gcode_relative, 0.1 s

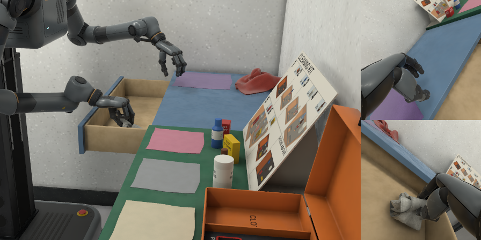R 387 -35 753, 43 1 -90, 90 0 43, 6, tips 8 25 123, 23 46 123, 6 50 126, -14 42 57. L 516 231 879, 15 -8 -99, -87 46 -17, 45, tips 17 -16 124, 26 -78 124, 6 -78 124, -13 -41 67. Base. Camera 684 -1485 1336, -7 93 -36, 100 9 3

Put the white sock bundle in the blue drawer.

T1 G91 G1 X-5.6 Y-0.1 Z-8.6 A0.0 B3.4 C0.0 S0.5
T2 G91 G1 X0.0 Y0.0 Z0.0 A0.0 B0.0 C0.0 S45.1
